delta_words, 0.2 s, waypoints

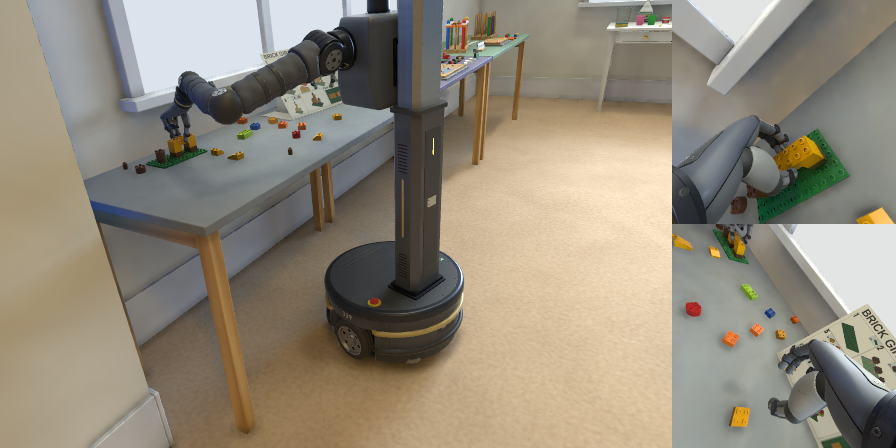R -75 362 2014, 0 100 0, -100 0 2, 46, tips 15 16 124, 23 77 126, 6 77 125, -10 40 66, -21 40 59. L -566 443 1639, -4 100 -3, 83 2 -55, 25, tips 15 -25 124, 24 -66 125, 6 -66 125, -10 -42 56, -22 -42 51. Base. Camera 1266, -3 44 90, 100 6 0

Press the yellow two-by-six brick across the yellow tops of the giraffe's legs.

R left 2 away 1 tipaway 0 open 1t500500500i500500500m500500500r500500500l500500500 L right 1 up 7 away 1 tipnear 1 tipright 1 open 7t500504500i500496500m500496501r500500500l501501500 B500500500
